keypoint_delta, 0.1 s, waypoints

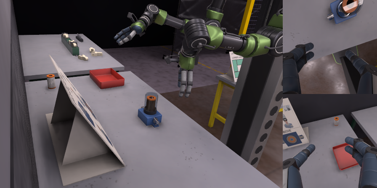R -94 249 1134, -78 59 -22, -28 0 96, 69, tips 0 -44 146, 12 43 147, -12 43 147. L 186 343 791, 0 100 0, -1 0 100, 74, tips 0 46 146, 12 -45 147, -12 -45 147. Base. Camera 523, 3 43 90, 100 -7 0

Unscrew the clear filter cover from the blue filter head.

R499501501503500495498500503t500500500i500500500m500500500 L501500499499500497500501506t500500500i500500500m500500500 B520442545
